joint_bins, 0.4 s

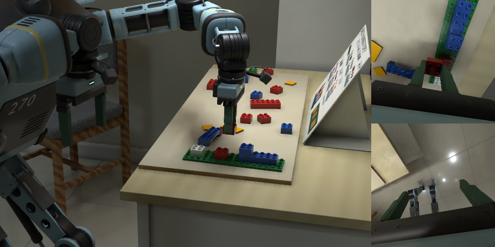R joints 138 47 -85 126 -71 97 -99, 393 -180 972, 0 0 -100, 0 -100 0, 110. L joints 135 37 -105 91 -80 83 -119, 566 211 875, -1 0 -100, 16 -99 0, 30. Torso joints 330. Base. Camera 1089 -1126 1436, -41 84 -36, 90 44 0

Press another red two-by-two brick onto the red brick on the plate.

128 128 128 128 128 128 128 255 120 113 128 128 123 122 146 0 128 128 128 128
